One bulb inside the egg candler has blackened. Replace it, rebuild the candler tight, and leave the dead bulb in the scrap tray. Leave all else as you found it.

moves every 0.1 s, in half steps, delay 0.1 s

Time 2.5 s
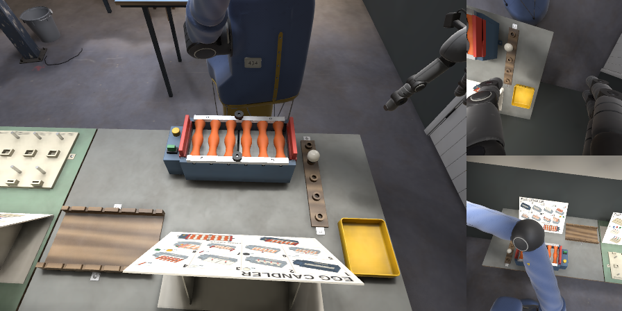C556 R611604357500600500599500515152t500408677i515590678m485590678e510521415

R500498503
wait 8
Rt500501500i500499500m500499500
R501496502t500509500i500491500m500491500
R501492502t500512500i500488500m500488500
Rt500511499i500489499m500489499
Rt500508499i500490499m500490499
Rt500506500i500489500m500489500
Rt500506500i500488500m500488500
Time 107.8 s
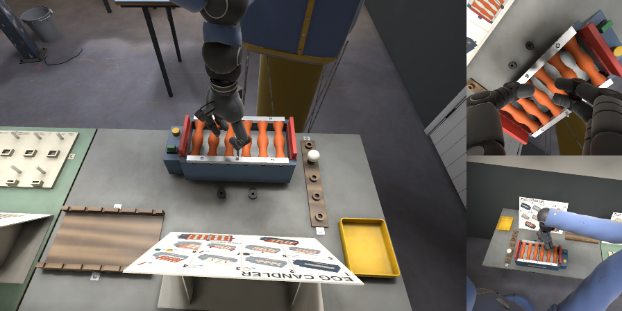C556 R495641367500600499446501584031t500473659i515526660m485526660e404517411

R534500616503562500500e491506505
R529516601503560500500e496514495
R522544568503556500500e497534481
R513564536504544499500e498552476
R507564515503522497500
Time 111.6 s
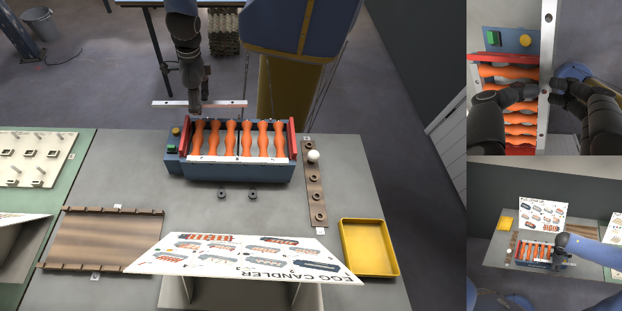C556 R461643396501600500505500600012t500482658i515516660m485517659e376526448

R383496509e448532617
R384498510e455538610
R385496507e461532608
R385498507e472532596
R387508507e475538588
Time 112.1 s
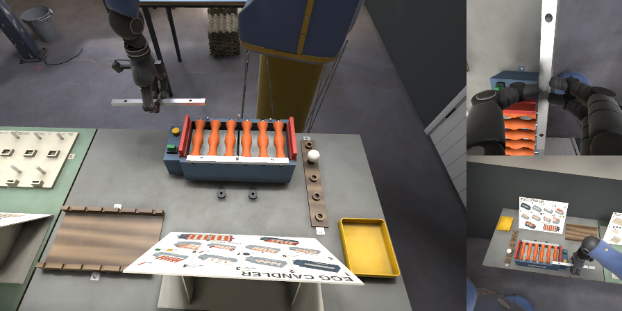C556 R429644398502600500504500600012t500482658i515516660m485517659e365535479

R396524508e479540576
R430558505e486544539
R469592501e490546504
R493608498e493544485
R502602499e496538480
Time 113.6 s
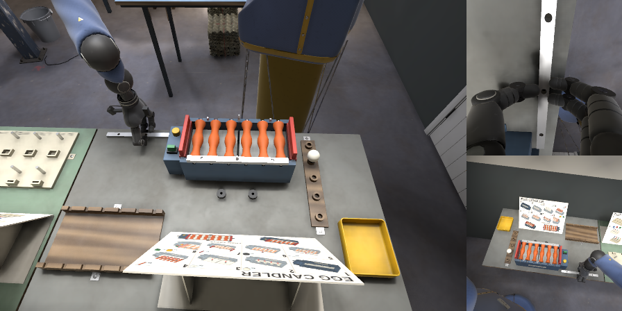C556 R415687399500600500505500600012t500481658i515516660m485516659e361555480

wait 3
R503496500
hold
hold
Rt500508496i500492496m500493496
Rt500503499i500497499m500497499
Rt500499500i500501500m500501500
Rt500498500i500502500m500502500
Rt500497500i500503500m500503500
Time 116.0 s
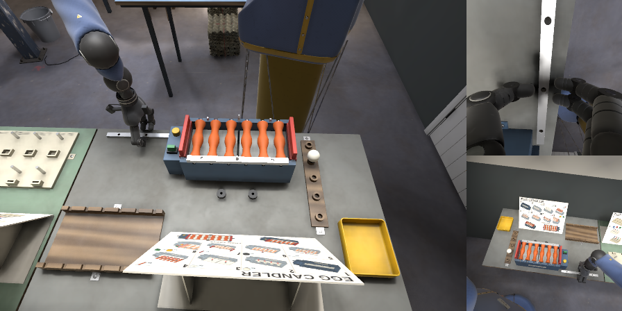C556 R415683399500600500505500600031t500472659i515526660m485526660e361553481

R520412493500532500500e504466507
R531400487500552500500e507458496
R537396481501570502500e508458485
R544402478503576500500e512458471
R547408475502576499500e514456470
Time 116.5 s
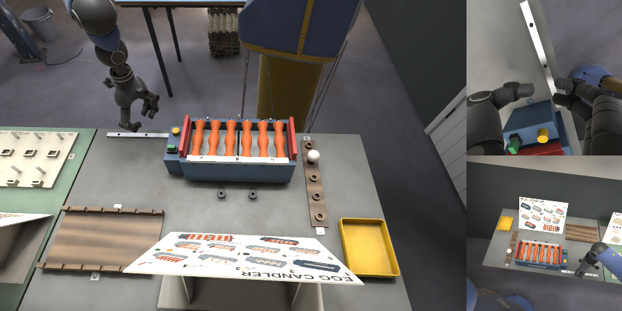C556 R423657395500600499555500584031t500472659i515526660m485526660e363542479

R552418474502576499500
R560438469503574500500e520460446
R568454465503572500500e532440433
R575466462500572500500e536442429
R582480458500570500500e534466420
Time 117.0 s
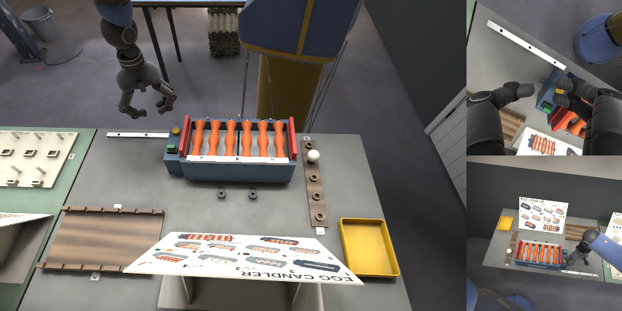C556 R442641384499600500598501521031t500472659i515526660m485526660e371527463

R587492457502570499500e536484413
R591496453499572498500e540488412
R593498451499574498500
R594498450499574498500
R596498452499574498500e552502410
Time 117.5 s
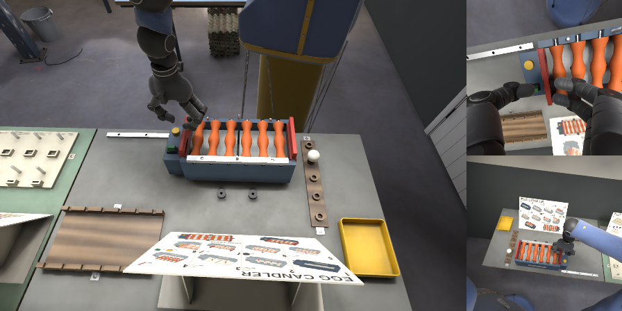C556 R464641372500600500591500459031t500472659i515526660m485526660e384523435

R596496452499574498500e557500413
R597498450499576498500e557506416
R599498449499578498500e563510417
R600498448500580500500e567514416
R593508451500580500500e568508426
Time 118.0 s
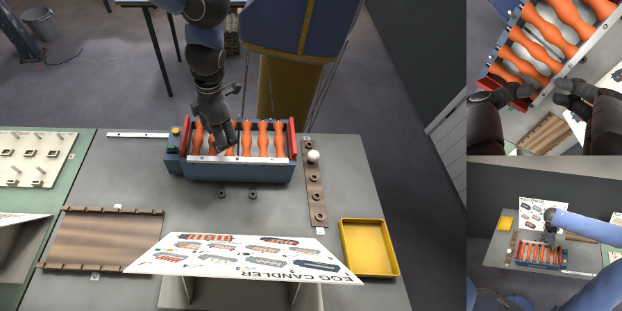C556 R493641356500600501532501405031t500472659i515526660m485526660e403523409

R569534467497576500500e556500446
R538556483497562500500e531518463
R515562495499534498500e506540476
R503558500499512498500e494544487
R501544502e493534492
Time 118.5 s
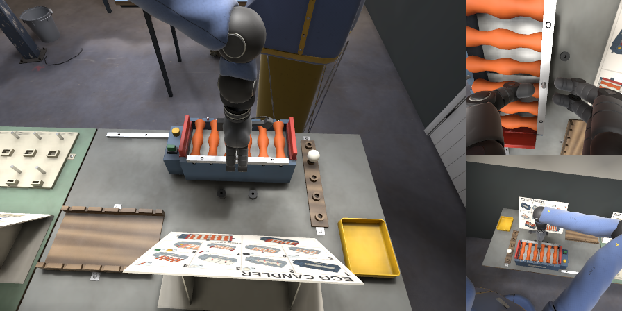C556 R500657352500600501495501400031t500472659i515526660m485526660e413528398

R503524503
R504508502
hold
R501498502
hold
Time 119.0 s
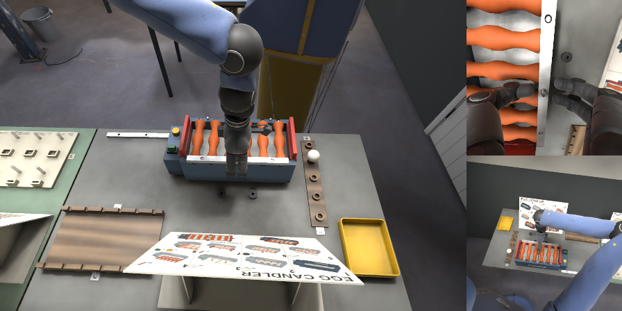C556 R500659352500600500495500400031t500472659i515526660m485526660e413531397

hold
Rt500503500i500498500m500499500
Rt500506500i500495500m500495500
Ri500495500
Rt500504500i500495500m500495500
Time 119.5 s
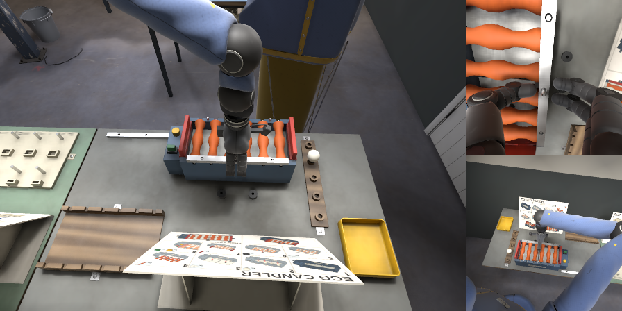C556 R500659352500600500495500400021t500478659i515522660m485522660e412531397

Ri500495500m500495500
Rt500502500i500495500m500495500
Rt500503500i500495500m500495500
Rt500500499i500500499m500501500
Rt500502498i500498498m500498499
Rt500507496i500494497m500494497
Rt500511494i500490495m500490495
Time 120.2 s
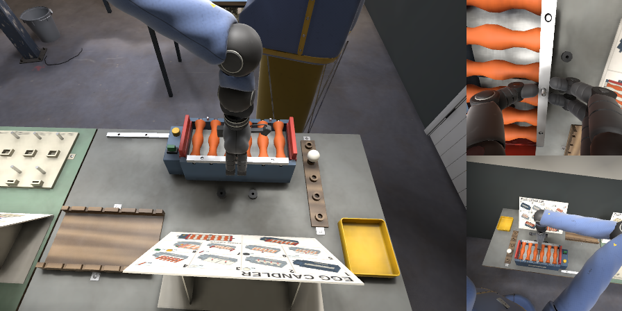C556 R500659352500600500495500400014t500481658i515516659m485517660e412531397

R503486500i500491496
R504468502t500511495i500490496m500490496
R503452503
R501442502
R480442499e482466528
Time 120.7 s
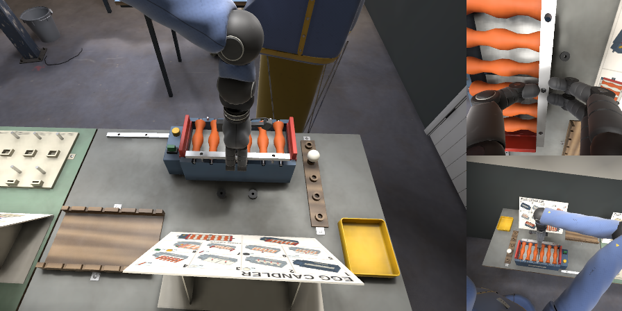C556 R500648352500600500495500400012t500481658i515516660m485516660e412526400

R452450497e466470543
R420466493e448486556
R396486490500500500500e437502562
R385496489e437508565
R385498489e443510562
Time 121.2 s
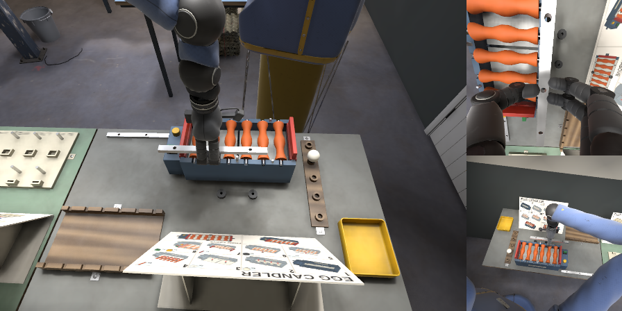C556 R473643349501600500495500400012t500481658i515516660m485516660e398522416

R386496490e449510560
R387494489e452512557
R386496490e456510556
R385496489e462506554
R385496489e467510547
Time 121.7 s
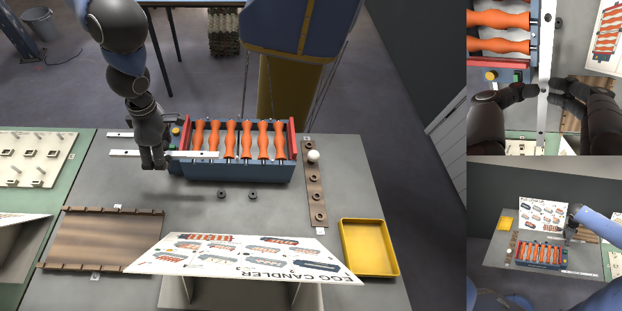C556 R443643347501600500495500400012t500481658i515516660m485516660e385524432

R385496489e470510545
R389506490e475516535
R391516491e478522527
R423550493e484534509
R462588496e489550491
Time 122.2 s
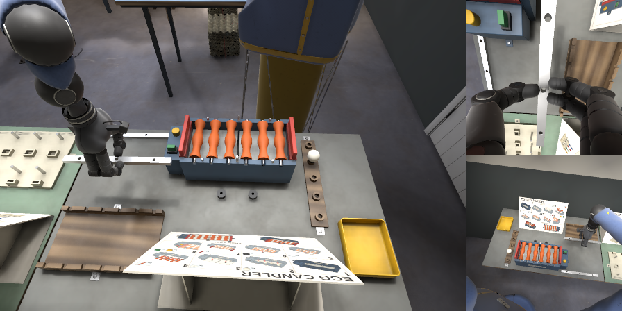C556 R414649344501600501495501400012t500481658i515516660m485516660e379529441

R490608498e494558478
R502606499e496558477
R507590502e496554483
R507576505e498550483
R505562503e498540489
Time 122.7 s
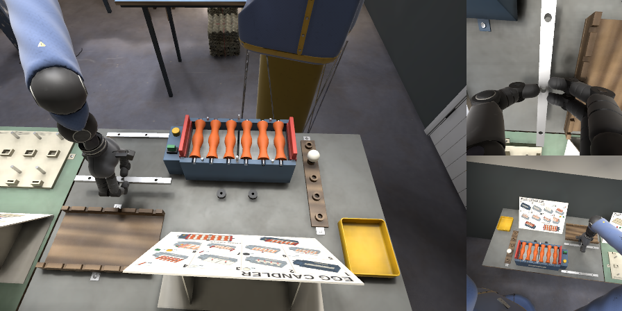C556 R412676344500600501495501400012t500481658i515516660m485516660e378543435

R504550502e499532490
R503538500e501524492
R506526500
R506514500
hold
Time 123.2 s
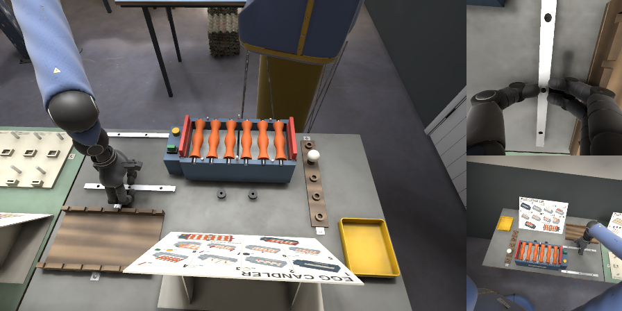C556 R412687344500600500495500400012t500481658i515516660m485516660e378548433

hold
hold
R501498502t500510495i500492496m500491495
Rt500504498i500496498m500496498
Rt500499500i500500501m500500501
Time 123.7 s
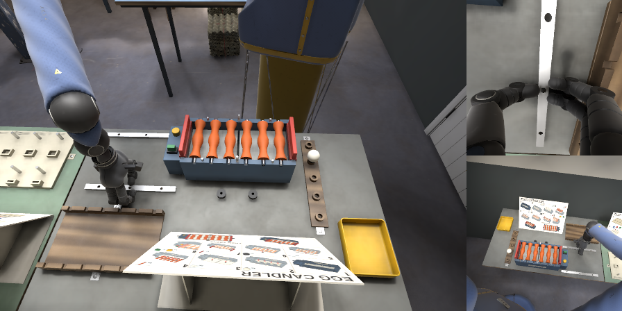C556 R412687344500600500495500400014t500480658i515516660m485516660e378548433

Rt500498500i500502500m500502500
Rt500497500i500503500m500503500
Rt500497499i500504499m500504499
Rt500493500i500509500m500509500
Rt500495500i500507500m500507500
hold
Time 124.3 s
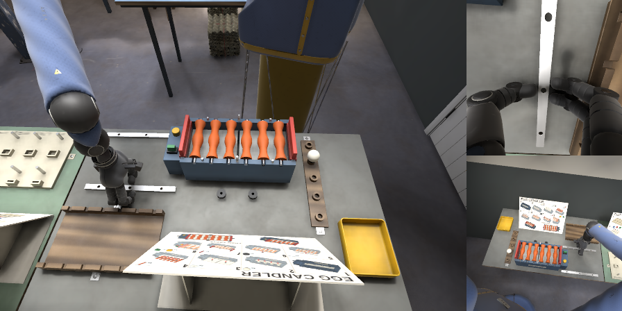C556 R412687344500600500495500400027t500474658i515523660m485523660e378548433

hold
hold
R503496500
R503494500
R504482502
R503466503
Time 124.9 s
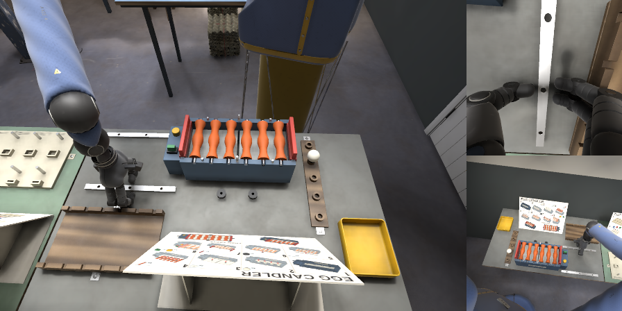C556 R412686344500600500495500400031t500472658i515526660m485526660e378548433

R501442502
R501420502e499462514
R503404500e502454514
R504400502e502454517
R503410503e503462513
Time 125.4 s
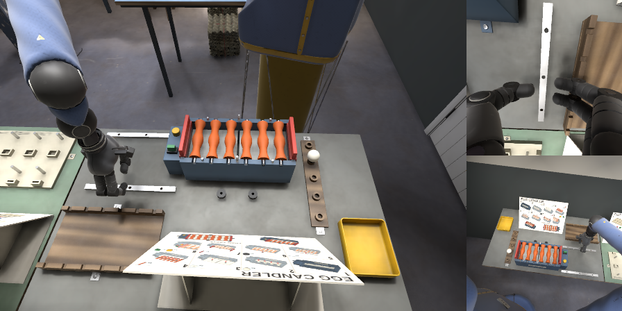C556 R412662344500600499495499400031t500472658i515526660m485526660e378537439

R500424500e504466510
R503452500e506480500
R503480500
R503494500
hold
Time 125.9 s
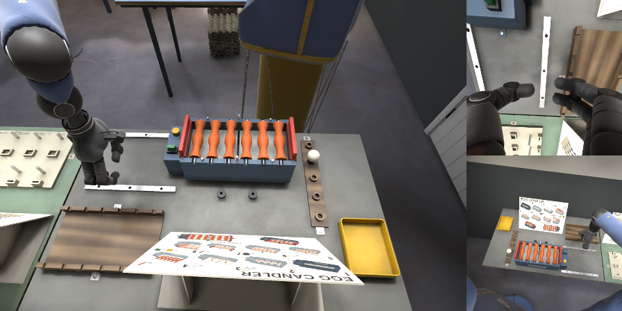C556 R412654344500600500495500400031t500472658i515526660m485526660e378531441

hold
Rt500496505i500504504m500504504
Rt500482515i500520515m500520515
Rt500459520i500544519m500544519
Rt500451514i500555512m500555512
Rt500458503i500538503m500537503
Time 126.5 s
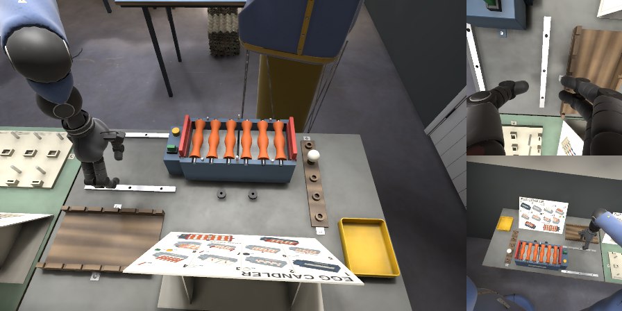C556 R412654344500600500495500400114t500433679i515569680m485569681e378531440

Rt500475497m500518498
Rt500489497i500508498m500509498
Ri500506499
Rt500501499i500500499m500500499
R510488502500486500500t500510500i500489500m500488500
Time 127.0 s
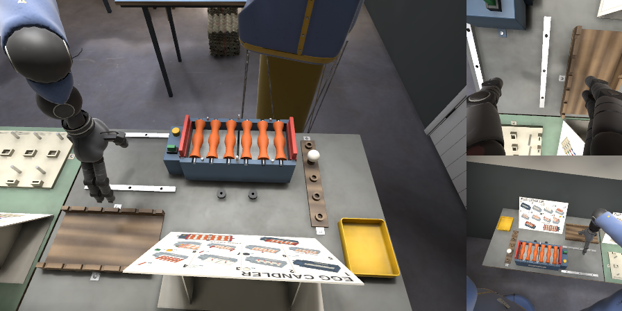C556 R412654344500600500495500400152t500408677i515590678m485590678e378531440

R521478506498464501500t500512500m500488500
R533464508497442503500t500512500i500489500m500489500e507474502
R543452510497424503500t500508500i500489500m500489500e511462504
R552448511498410504500t500506500i500489500m500489500e514458501
R554450514500404506500t500506500i500490500m500489500e516458500
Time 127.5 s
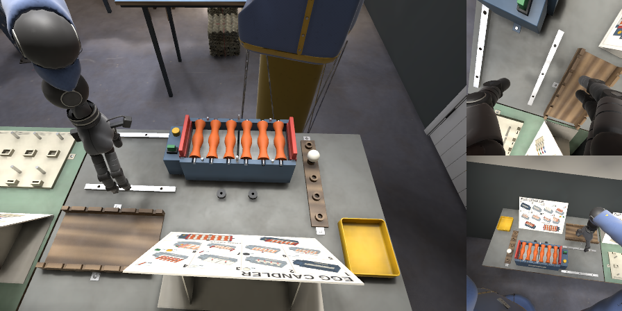C556 R420646345499600498544499410124t500425677i515571679m485571678e381522441

R559458513500402506500t500506500i500489500m500489500e519460497
R564470513500402506500t500507500i500489500m500489500e520464493
R568482515499404508500t500508500i500489500m500489500e521468487
R573492517499404508500t500509500i500489500m500488500e523474480
R577498518502402509500t500509500i500489500m500488500e524478476
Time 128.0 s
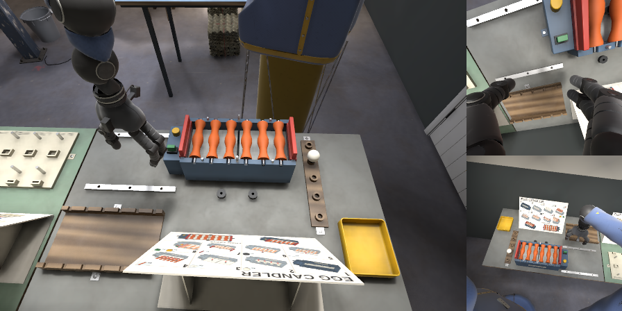C556 R437638349495600494599504483097t500435677i515555678m485554678e387511439

R577500518502402509500t500509500i500488500m500488500e527478474
R578498517501402510500t500509500i500488500m500488500e530476471
R577498518502404511500t500509500i500488500m500488500e532478470
R577498518504404510500t500511500i500487500m500488500e536478469
R575498517505402512500t500511500i500487500m500488500e538478467
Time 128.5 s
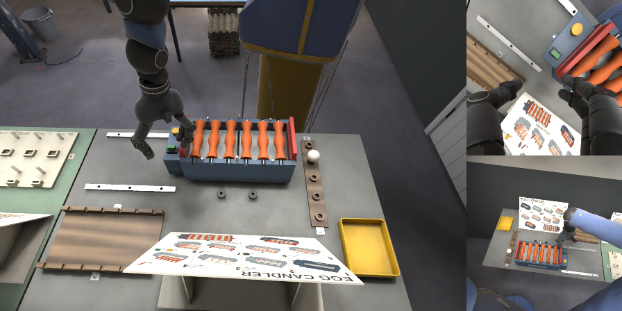C556 R457638353492599490570512570065t500450677i515537679m485536678e397503430

R577498516503402513500t500512500i500494500m500494500e541476465
R578498517505404515500t500512500i500495500m500495500e547474462
R575498517505404515500t500513500e550478462
R575500517507404515500t500503499i500496499m500496499e550480462
R574500518506404516500t500502500i500499500m500499500e552480463
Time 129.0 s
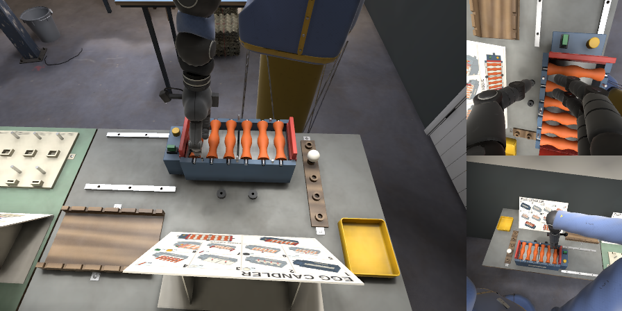C556 R480638357490598486474511596035t500469677i515526678m485525678e413495418

R575498517506402516500t500504499i500497499m500498499e558478463
R577498518507404518500t500512497i500493498m500493498e562478462
R577498518507406518500t500501500i500501500m500501500e568480462
R573502517507410518500t500500501i500503501e565484465
R566506515507418518500i500504501e562490465
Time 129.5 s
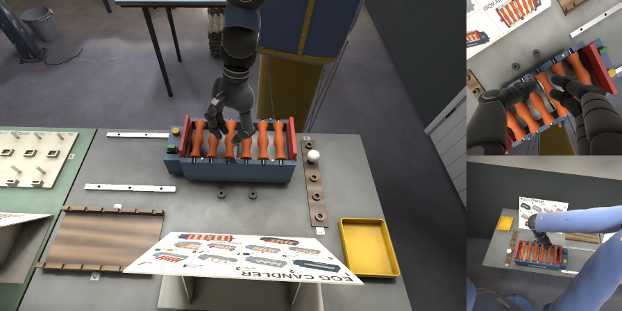C556 R500639362487597482408495538029t500473676i515524678m485524678e432488407

R550524512506438513500e547508462
R531544508504462507500e528528460
R514546504503482503500
R504532502
R503516503500498500500
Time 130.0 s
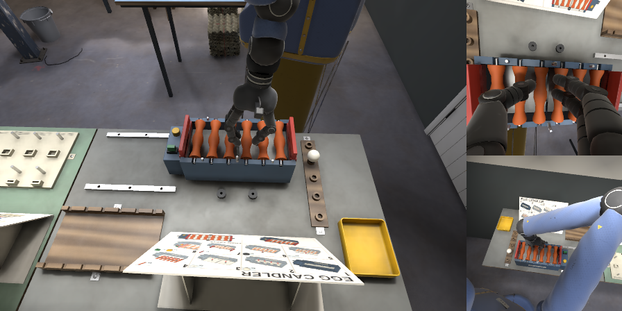C556 R508649363486597481401487505030t500473677i515526678m485525678e441492398

R504504502
hold
hold
hold
hold
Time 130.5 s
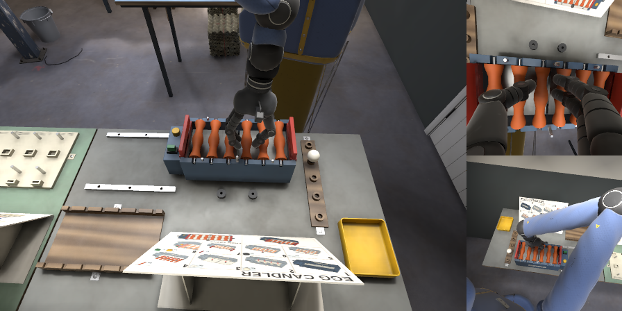C556 R508649363486597481401487504030t500473677i515526678m485525678e441493397

hold
R504520502
R504540502
R503540500500502500500
R503528500e500522484
R503514503
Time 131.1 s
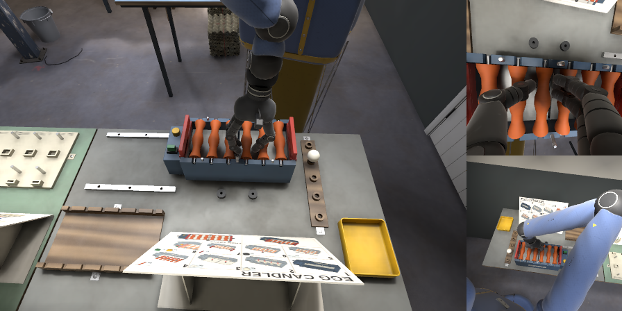C556 R508657363486597481401487505030t500473677i515526678m485525678e442499393

hold
Rt500497501
Rt500496501m500502501
Rt500502501i500496500m500498501
Rt500503501i500495500m500497501
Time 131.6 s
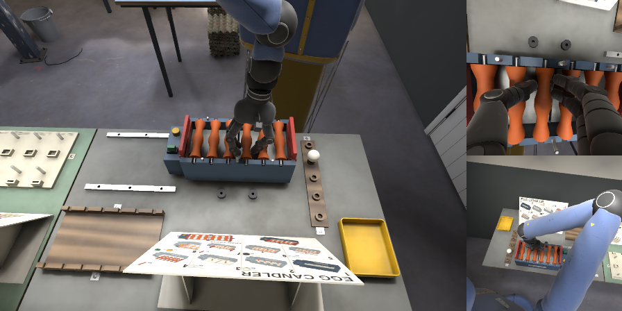C556 R508658363486597481401487505026t500476676i515525678m485523678e443499392

Rt500504500i500495500m500501500
Rt500500499i500495500
Rt500506498i500496499m500495499
Rt500517494i500488495m500486496
Rt500526488i500480491m500479492
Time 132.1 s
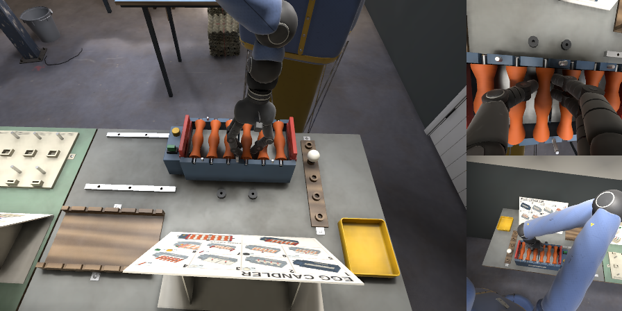C556 R508658363486597481401487505020t500479676i515521678m485522678e443500392

Rt500528487i500478491m500477491
R503496500
R503488500t500522490i500483493m500481493
R503478500t500519492i500486495m500484495
R503468503t500520491i500484494m500483494
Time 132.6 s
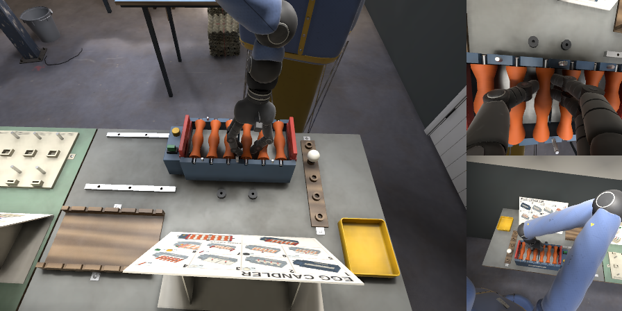C556 R508656363486597481401487505019t500480676i515520678m485522678e443498393

R503460503t500519492i500485495m500484494
R501456502t500520491i500484494m500482493
R503456500t500523490i500482493m500480493e493472525
R504472502t500526488i500480492m500478491e495482515
Rt500527487i500479491m500477491e495496504
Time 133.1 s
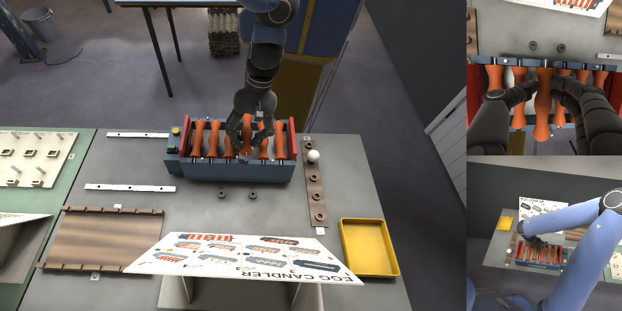C556 R508647363486597480401487505019t500480676i515520678m485521678e441491399

hold
hold
hold
hold
hold
R503498503
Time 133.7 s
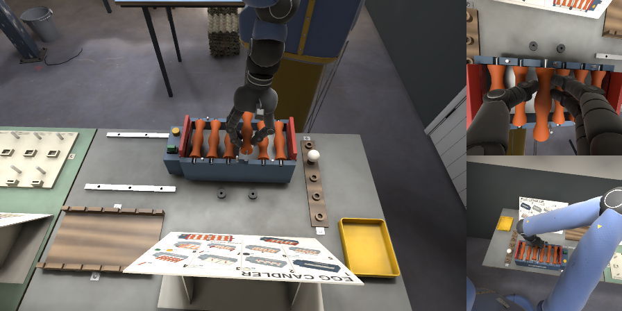C556 R508647363486597481401487505018t500480676i515520677m485521678e441491399

hold
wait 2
R501474502
R494452500
R462450493500500497500
R427462483499500496500e414492566
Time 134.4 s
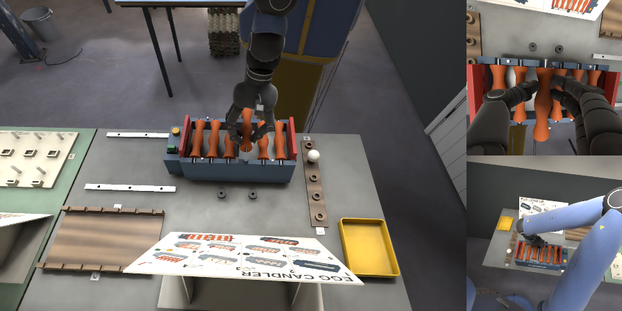C556 R504639362487597480401488505018t500480676i515520677m485521678e436487406

R401480477499500496500e400508571
R391494475499498496500e394524570
R390500474498498494500e397532571
R391500472498500494500e401534572
R390500474499500496500e410536573
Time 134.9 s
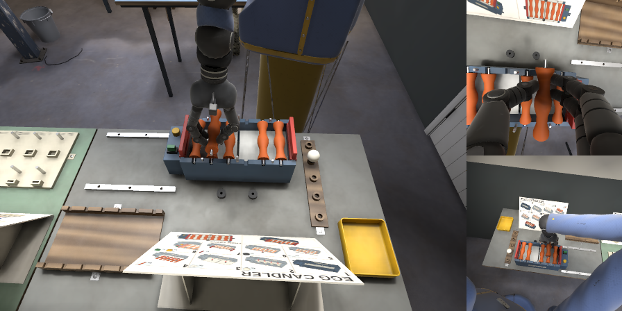C556 R474638355493597479400494504018t500480676i515520677m485521678e408492426

R390500474499500496500e418536571
R392502467496500495500e430536563
R395506458496500495500e438544551
R406514446e440572528
R417518434499502498500
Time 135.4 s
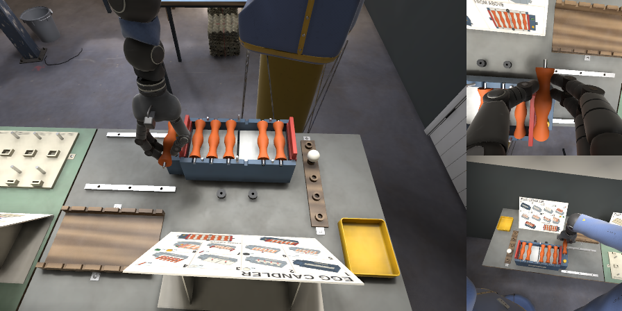C556 R444641344498597477400499504018t500480676i515520677m485521678e390505441

R432524419499502498500
R447528408499500498500
R462532401e520536438
R472534397e529534427
R478534395e535538422
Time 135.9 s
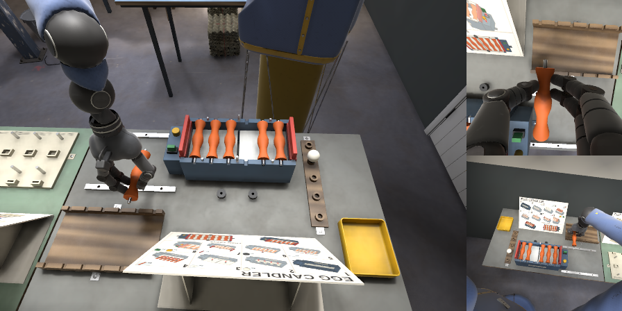C556 R430649322500597478400501504018t500480676i515520677m485521678e392515428

R479536396
R481538405e520572435
R486540420e504600446
R491546447e501584462
R498546470
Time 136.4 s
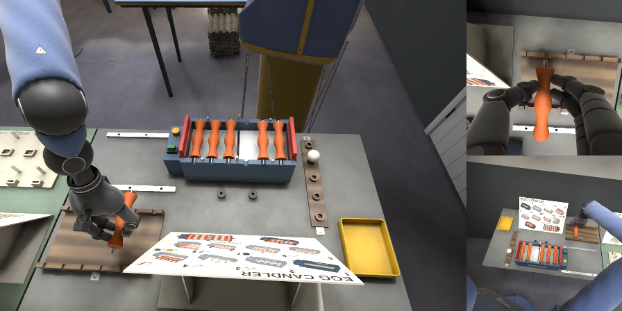C556 R422663296500598478400501504018t500480676i515520677m485521678e396533412

R505534488
R509522498
R506510500
hold
R504498502
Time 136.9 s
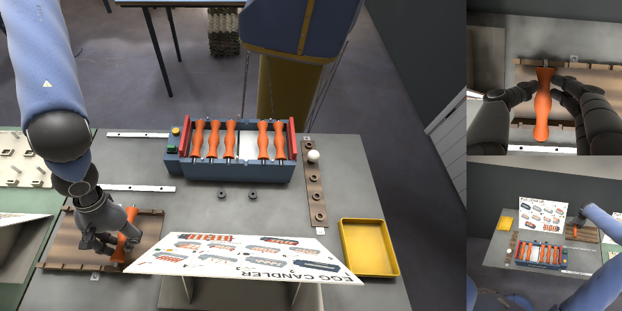C556 R422669294499597477400500504018t500480676i515520677m485521678e397538410

R504498502
hold
hold
hold
R503516500
